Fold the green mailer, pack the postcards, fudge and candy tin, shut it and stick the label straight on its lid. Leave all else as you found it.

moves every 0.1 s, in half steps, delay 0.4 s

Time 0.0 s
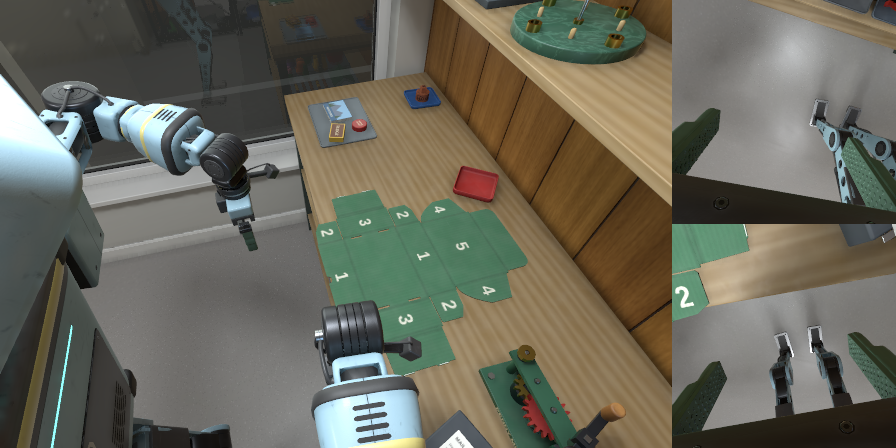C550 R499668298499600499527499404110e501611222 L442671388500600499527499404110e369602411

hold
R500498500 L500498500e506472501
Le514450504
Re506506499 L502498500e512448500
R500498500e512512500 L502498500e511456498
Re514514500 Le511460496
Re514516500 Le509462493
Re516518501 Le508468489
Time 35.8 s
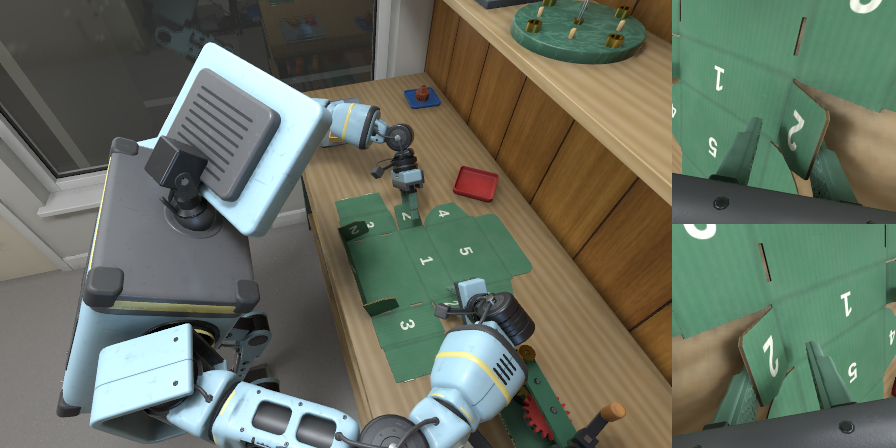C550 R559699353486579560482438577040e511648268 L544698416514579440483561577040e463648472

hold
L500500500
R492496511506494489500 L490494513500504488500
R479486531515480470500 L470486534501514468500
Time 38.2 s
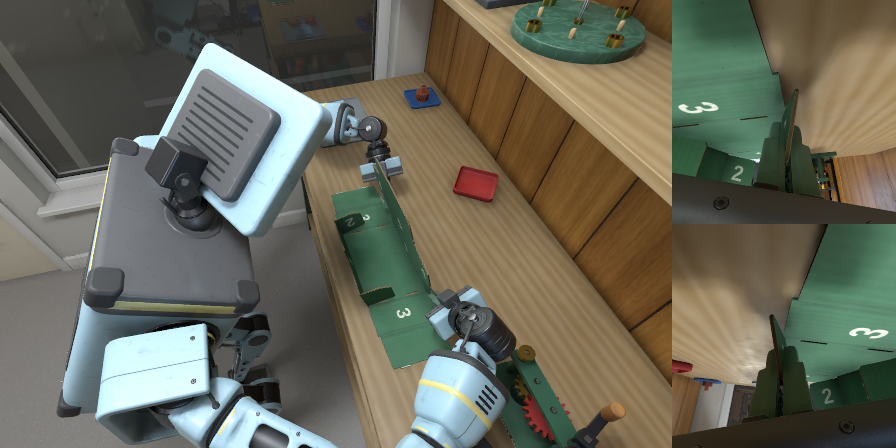C550 R548697354481568571418529450002e506661259 L530695423518568429595470495002e446661486

R484502501508470453500 L485504492515530456500e471504516
R490502500506482473500 L491504494508516475500
R498502500504498503500e498500498 L500502500496502501500
R508502499501512535500e510496516 L507502505483488530500
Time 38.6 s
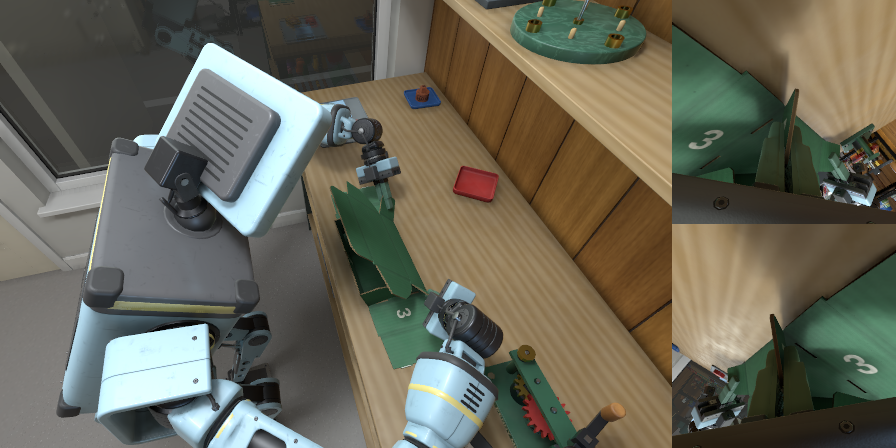C550 R545696355490570571454560434003e504663255 L528695421525570433572440464003e443662488

R516500501497522554500 L515502508476478549500
R520500499494528560500 L518502511477470557500
R520502499489534559500 L517502511481464558500
R514504498486542552500 L511504508487456555500
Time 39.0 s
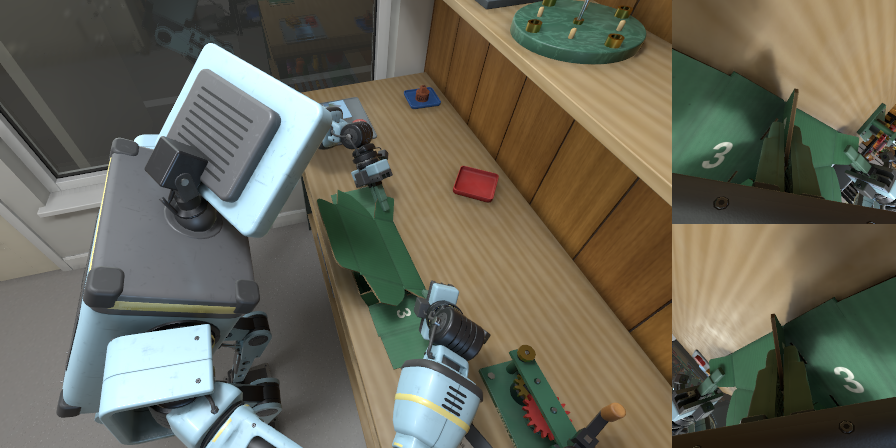C550 R543696355497569572473569433003e502663252 L526695420531570435556432453003e439662490

R509504495484546548500 L507506507489452553500
R507504497484548548500 L503506507492452551500
R504504499483550544500e501478494 L501506504494450548500e497478506
R502504498482552540500 L500504502497448544500
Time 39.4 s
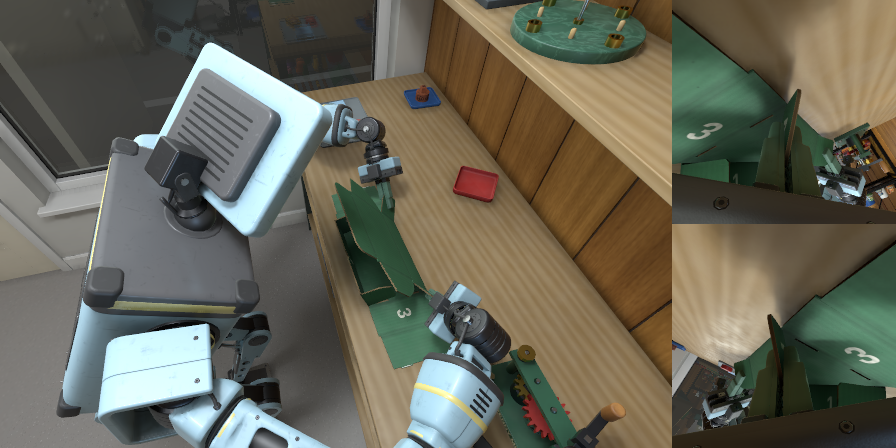C550 R546696355480566573436547440002e506664258 L529695422517566427585452477003e446663486

R496500499482556534500 L496502497498444538500
R492500501484560526500 L495500495501440533500
R488498502482560521500 L491498492506438527500
R487498504483560518500e493448483 L489498490508440526500
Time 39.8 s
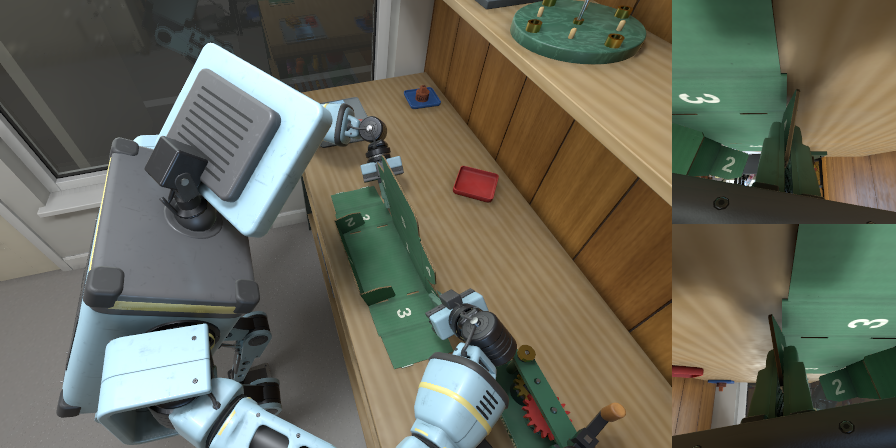C550 R548697354481565573407513465002e506662258 L530696423518566427598487513003e446661486

R487500506482558513500e499438496 L492498489509442522500e495452503
R487500508482554509500e503438509 L492498487512446516500
R487500508481552505500e507450517 L494500487513448510500
R484500510481552503500e512464526 L492500485515448510500
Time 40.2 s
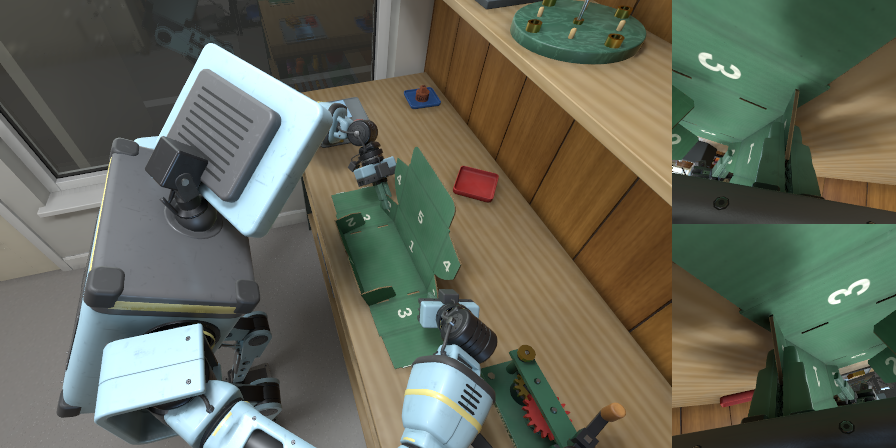C550 R547697354498570571401489507002e503656252 L529696423532570437584510554002e441656490

R482502509481552503500e519490533 L492500485515448510500e532488479
R486502512481554503500e525500549 L495500483514446512500e545494473
R490502515479558505500e531488570 L499502482516442513500e562480457
R491504517479562507500e534476591 L499504480516438515500
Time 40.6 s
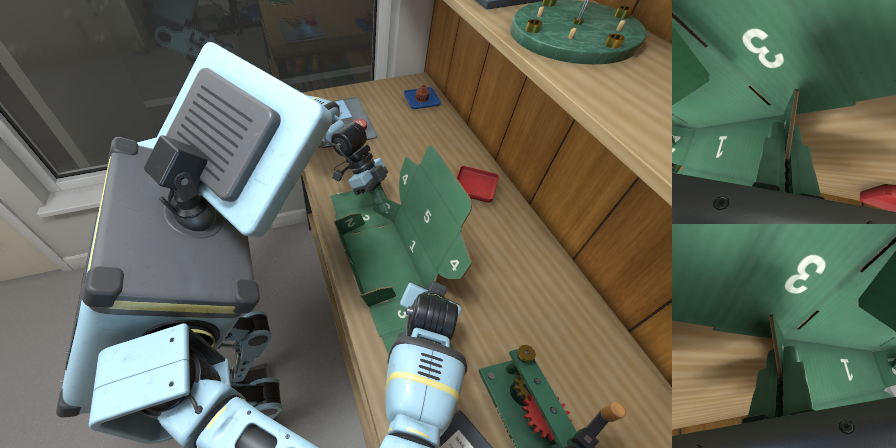C550 R544696355520578560414485549002e503644252 L527695421546578458552515584002e440646490

R489506517478562509500e533474600 L500506478515436519500
R489508518480564511500e524476605 L500508478513438520500
R491510519482564513500 L500510476509438522500
R492512515488550512500 L499510480503450517500
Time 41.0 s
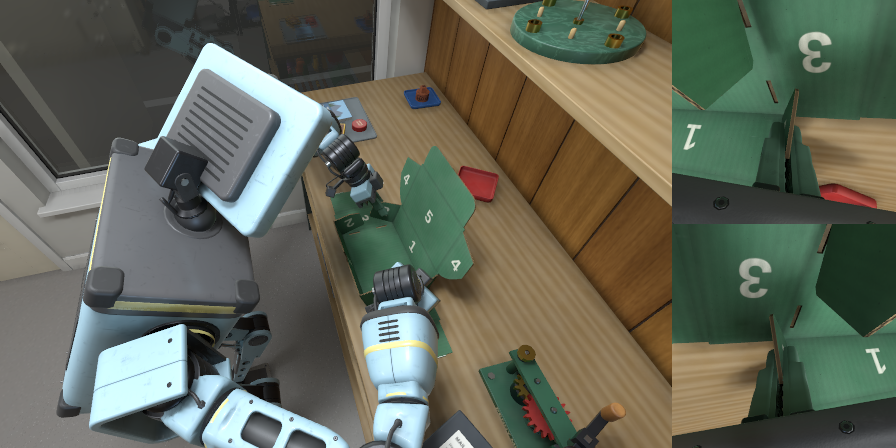C550 R541695357540584536444491582002e508642261 L525694417552584487511509599002e448643485

R492512509496524510500 L498510488498476510500
hold
hold
L497510493
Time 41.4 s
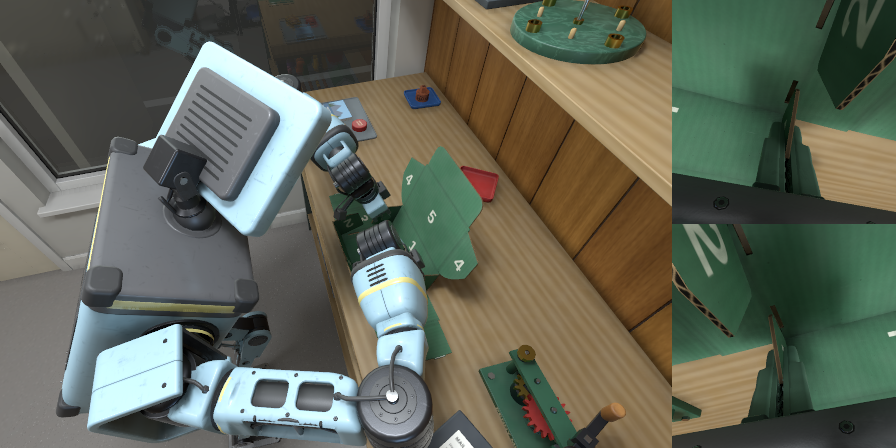C550 R540695361545589502488503599002e513636283 L526694414541589520463496593002e464637469

R496510499505496507540 L497508495493504503540
R496508497507486505540 L496508499492514501540
R498486489510470504540 L493488507488530498540
R491458478513452506529 L481458515484548499532
